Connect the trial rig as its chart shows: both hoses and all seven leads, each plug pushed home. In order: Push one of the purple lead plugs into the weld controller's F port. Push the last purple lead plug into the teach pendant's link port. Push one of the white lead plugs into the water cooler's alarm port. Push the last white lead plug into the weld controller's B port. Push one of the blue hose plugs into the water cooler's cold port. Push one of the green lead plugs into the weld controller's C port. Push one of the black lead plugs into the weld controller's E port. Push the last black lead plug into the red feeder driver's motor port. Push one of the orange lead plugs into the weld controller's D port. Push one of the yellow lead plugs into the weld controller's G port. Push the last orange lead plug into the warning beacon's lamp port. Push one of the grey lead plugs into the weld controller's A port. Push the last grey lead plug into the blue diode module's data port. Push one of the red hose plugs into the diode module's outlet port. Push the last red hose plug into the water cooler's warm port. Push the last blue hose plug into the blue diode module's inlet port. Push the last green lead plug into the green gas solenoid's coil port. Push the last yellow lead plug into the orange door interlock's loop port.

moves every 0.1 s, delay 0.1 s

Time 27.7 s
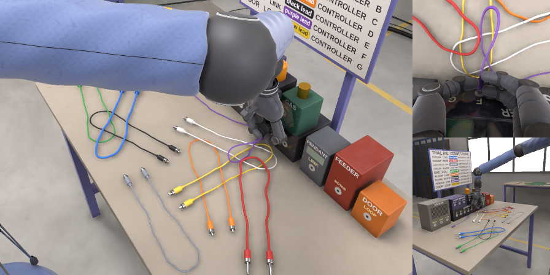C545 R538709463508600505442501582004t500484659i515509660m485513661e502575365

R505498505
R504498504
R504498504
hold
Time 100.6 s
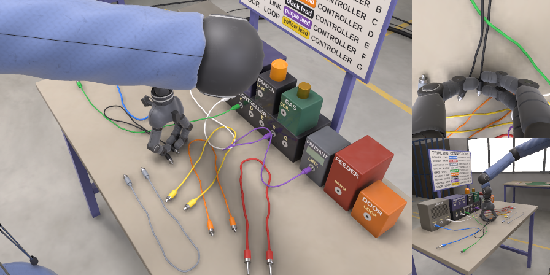C545 R469719461506600494565500576004t500484659i515509660m485512660e500582378

R499493500
R499487500t500508496i500494497m500492497
R500479500500497500500
R503471500500492500500t500509495i500493496m500492496e503482496
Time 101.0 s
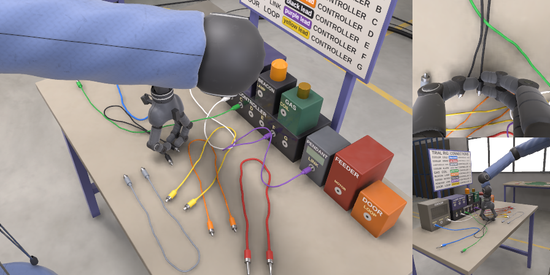C545 R469715461507600494565500576004t500484659i515508660m485512661e501580376

R511465501500485500500
R522463503500479500500
R534469503499472500500t500511494i500492495m500490495
R544476501499467500500t500512494i500491495e503479483
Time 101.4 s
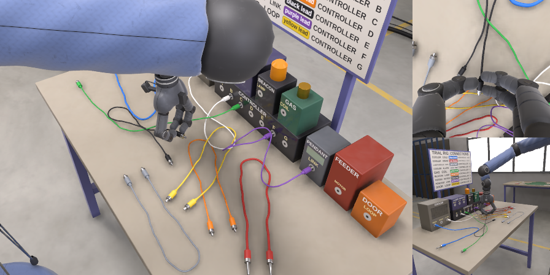C545 R477701462508600497542499591004t500484659i515508660m485512661e502569371

R549485500500466499500t500512493m500489494e502483482
R549493500500466499500t500513493i500490494e501490485
R548501501500467500500t500513492m500488494e501488492
R549509504500466500500e500492500
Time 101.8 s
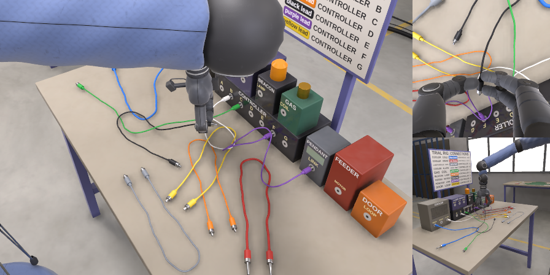C545 R496696463509600500497500600004t500484659i515508661m485512661e503564365

R547513507500468499500e500500505
R537519508500474499500e499506510
R529520510501481499500e499509512
R522515510501488498500
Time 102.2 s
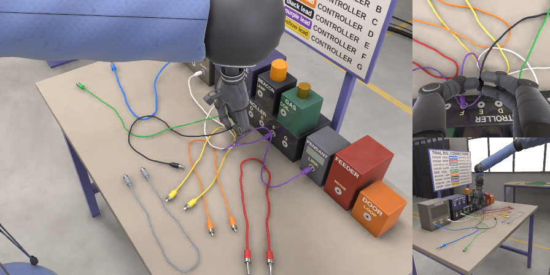C545 R519704466506600504449500586004t500484659i515508661m485512661e503562370

R513512507500493499500
R507505506
R503503503
Rt500510494i500492495m500490495
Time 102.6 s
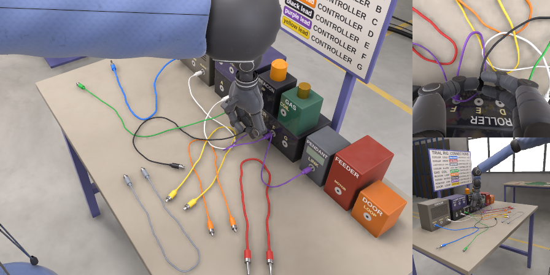C545 R525709469506600505442500581004t500484659i515508661m485512661e503565374

hold
R498499499501500499500
hold
hold
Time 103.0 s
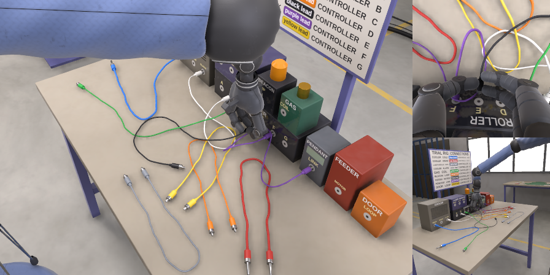C545 R525709469507600506442499581004t500484659i515508661m485512661e503565373

hold
hold
hold
hold
R499498500
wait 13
R499498500
R501499502
R502499503499499500500
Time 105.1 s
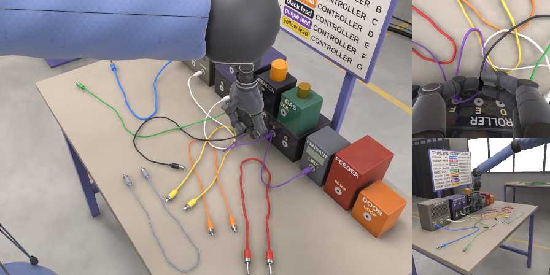C545 R525709470507600506442499581004t500484659i515508661m485512661e503565373

R503499503
R503498503500499500500
R502498503
R502498503
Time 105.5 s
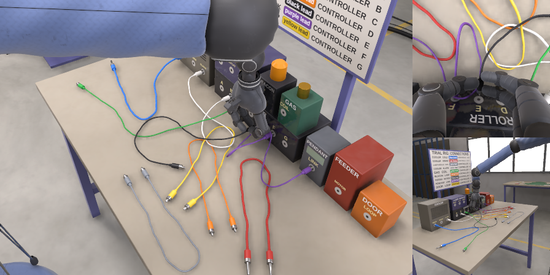C545 R527709471506600505440500580004t500484659i515508661m485512661e502565375

R503498503
R503498502
R502498502
R502498502
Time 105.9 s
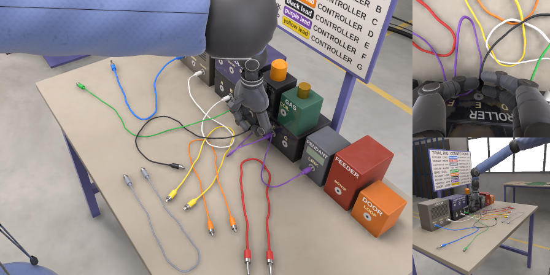C545 R529709472507600505440500580004t500484659i515508661m485512661e502566377

R502498502
R502498502t500511494i500491495
R503498503t500512493i500490494m500489494
R504498504t500514492m500488494
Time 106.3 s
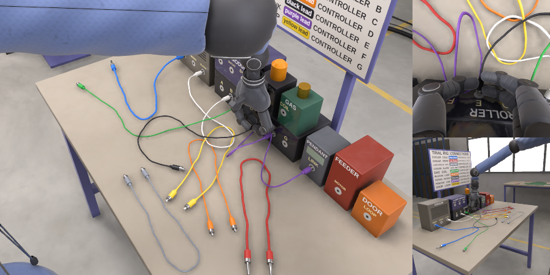C545 R530709473506600505440500580004t500484659i515508661m485512661e502566378

R504498504i500489493m500487493
R505498504
R505498505
R505498504
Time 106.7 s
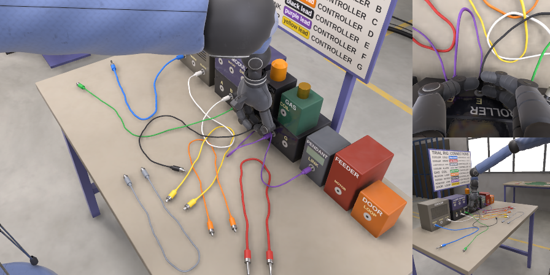C545 R531710474506600505440500580004t500484659i515508661m485512661e502566379

hold
R504498504
hold
hold
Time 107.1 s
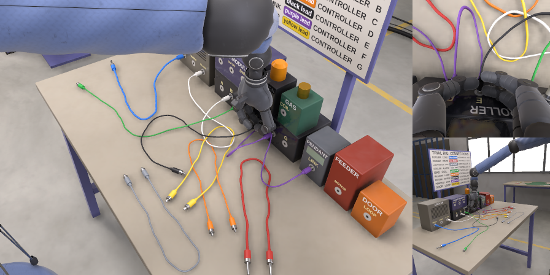C545 R531710474506600505440500580004t500484659i515508661m485512661e502566379

hold
hold
hold
hold
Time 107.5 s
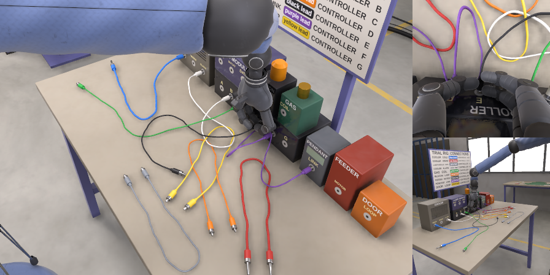C545 R531710474506600505440500580004t500484659i515508661m485512661e502566379

hold
hold
hold
hold
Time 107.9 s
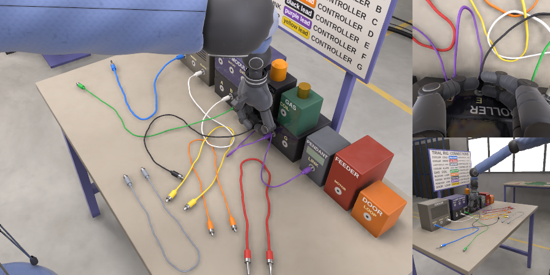C545 R531710474506600505440500580004t500484659i515508661m485512661e502566379

hold
R501497502i500490494m500488494
R499497501t500507495i500497496m500495496
R499496500t500497499i500508498m500505498
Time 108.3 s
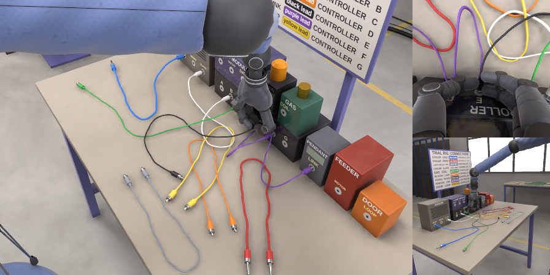C545 R531710474507600505441500580004t500484659i515508661m485512661e502566379

R498494500t500492499i500509498m500510499
R497492500t500491500i500512500m500511500
R495491498t500494500i500509501m500507501
R489488493500502500500t500498500i500506501
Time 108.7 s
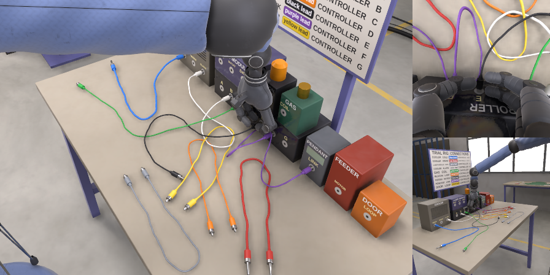C545 R531708474507600505440500580021t500477658i515519659m485522660e502565377

R482485489500505500500e502493490
R474486484500510500500
R467488479500516500500
R460491473499522501500
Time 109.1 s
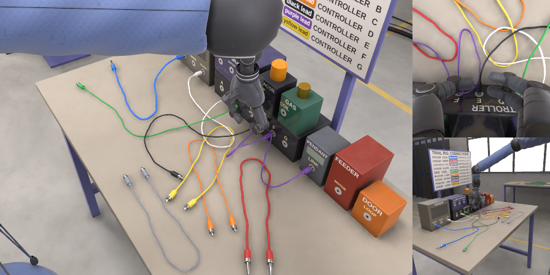C545 R522702468508600505451500587025t500475658i515523660m485523660e503562367

R455492471499526501500e500502477
R452494471500529501500e499504480
R452496472500531500500e499505482
R452498471499531500500e499508484
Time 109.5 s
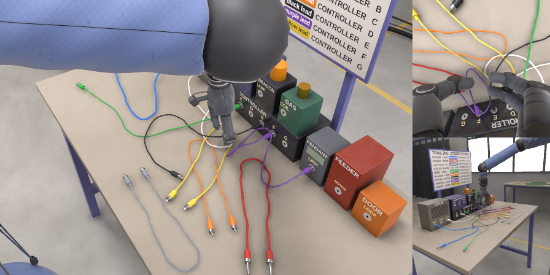C545 R503699455509600501490499599025t500476658i515523660m485523660e503563357

R451499471499531501500e499508486
R454501472500529501500e499506486
R456505474500526501500
R463512479499521501500
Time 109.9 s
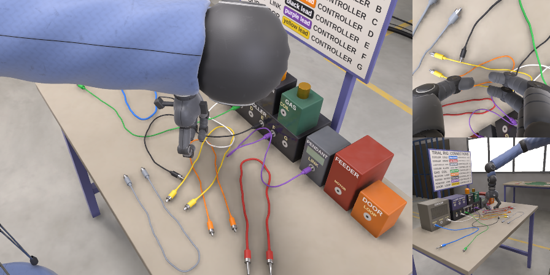C545 R482700442509600498535499594025t500476658i515523660m485523660e502566351

R473518484499516501500
R484521491499510501500
R493520497500506501500
R498514500500503500500
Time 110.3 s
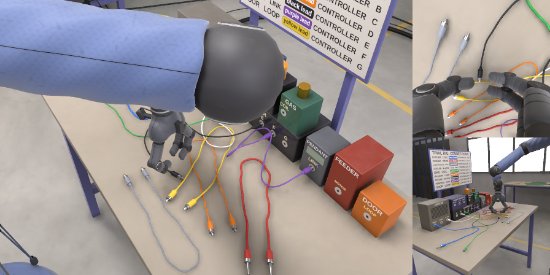C545 R472708436507600495555500584025t500476658i515523660m485523660e502573352

R498507500
hold
hold
hold
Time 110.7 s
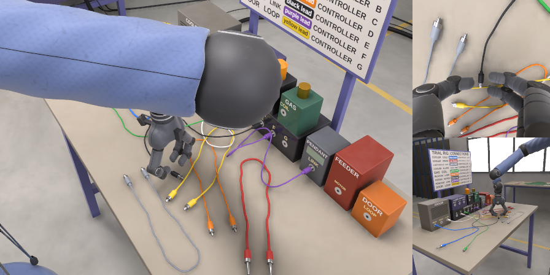C545 R472712436507600495556500583025t500476658i515523660m485523660e502574352

R499499500
hold
hold
R499500500t500502500
R499502499t500506499i500498499m500497499e500499500
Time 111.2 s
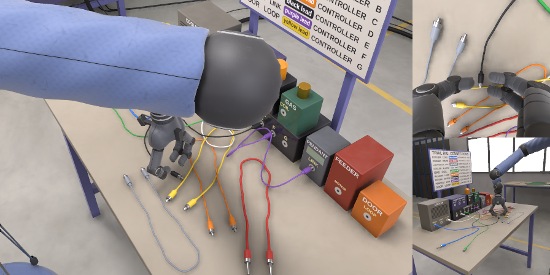C545 R472712436507600495556500583024t500476658i515523660m485523660e502574352

R499503499t500504500i500497500m500497500
R498503500t500502499i500498499m500498499
R498504500t500506497i500495498m500495498
R499504500t500499500i500500501m500499500
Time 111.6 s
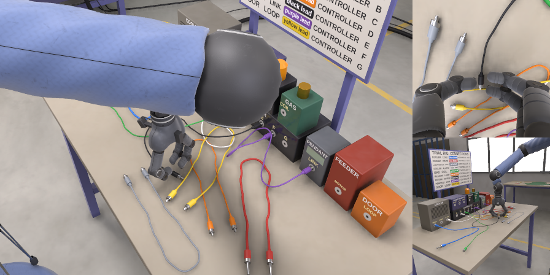C545 R472714436507600495556500583016t500481657i515520659m485519659e502574353

R499504499501500500500t500502499i500497499m500497499
R498504499t500498502i500499501m500500501
R498503499t500501500i500499500m500499500
R499503500t500498501i500502501m500501501
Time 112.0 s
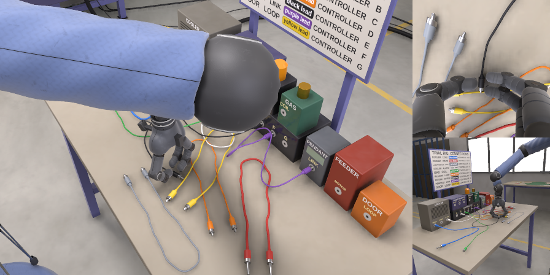C545 R472717435507600495556500583014t500482657i515518659m485518659e501576353

R499504501t500499501i500500501
R499504500
R499502500
hold
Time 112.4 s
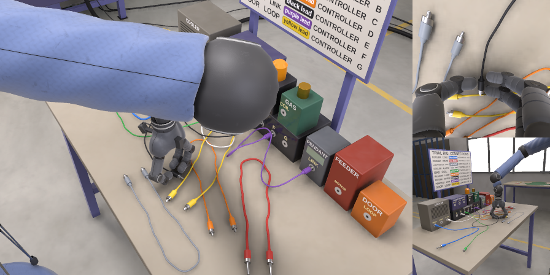C545 R472719436507600496556500583015t500481658i515518660m485518660e501577353

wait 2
Rt500505500i500495500m500496500
hold
Rt500504500i500495500m500496500
Rt500503500i500495500m500496500
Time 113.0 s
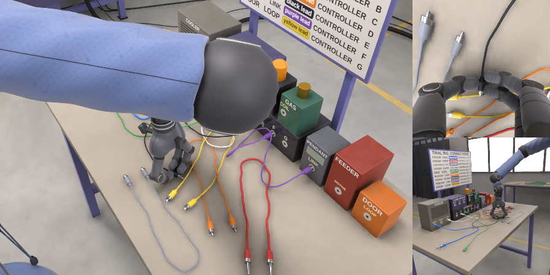C545 R472719436507600496556500583007t500485658i515514660m485515660e501577353

Rt500498500i500495500m500500501
Ri500495500m500501500
Rt500502499i500498499m500498499
Rt500504498i500499498
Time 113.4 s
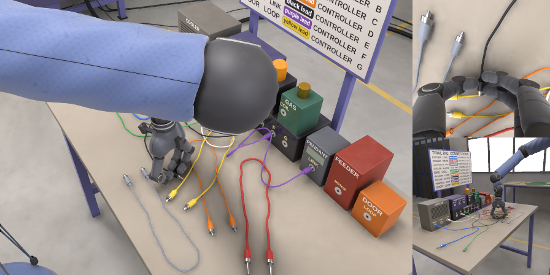C545 R472719436507600496556500583006t500484659i515509660m485514660e501577353

Rm500497499
hold
Rt500504499i500498499m500497499
hold
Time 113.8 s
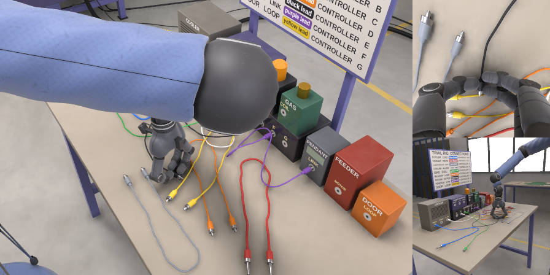C545 R472719436507600496556500583005t500485658i515510660m485514660e501577353

Rt500504498i500497499m500496499
Rt500505497m500495498
R499496500i500496498
R499491500t500506497
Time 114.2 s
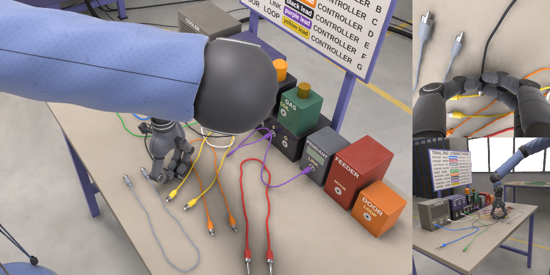C545 R472718435507600496556500583004t500485658i515510660m485514660e501577353

R500484499500499500500i500495497m500494497
R501476499500498500500t500507496
R506468498500495500500i500494497m500493497e501482489
R513463496499492500500t500508496e501478485
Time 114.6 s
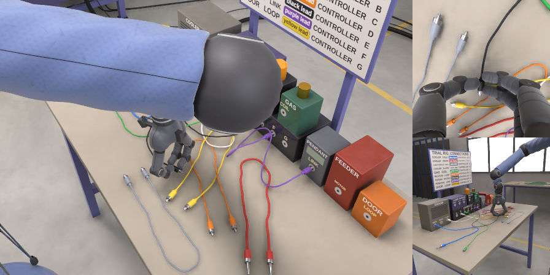C545 R474709435507600496553499585004t500485659i515510660m485514660e502571349

R523460492499489500500m500492496e499478477
R533459489500486500500t500509495i500493496e497476468
R541464485500484500500m500491496
R547472482499482500500t500510494i500492496
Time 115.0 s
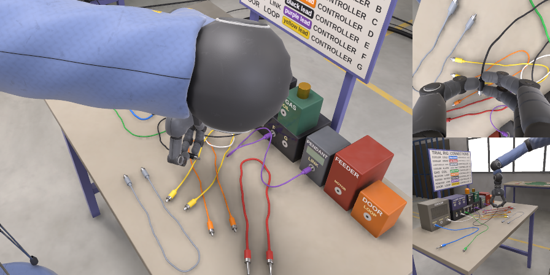C545 R489692430508600498534499594004t500486659i515510660m485514660e501561335

R550483480499481499500
R552492478499481499500t500511493i500491495m500490495e493494472
R553496478499480499500e494493476
R553497478500479499500
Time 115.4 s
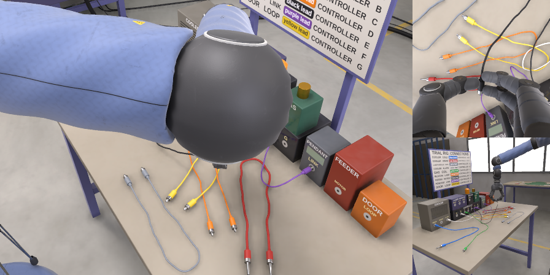C545 R512688421508600499504500600004t500486659i515510660m485514661e498557323

R554498477500479499500t500513492i500490494m500489494
R554498476500480499500
R553501478500481499500e498498494
R552506479500481499500
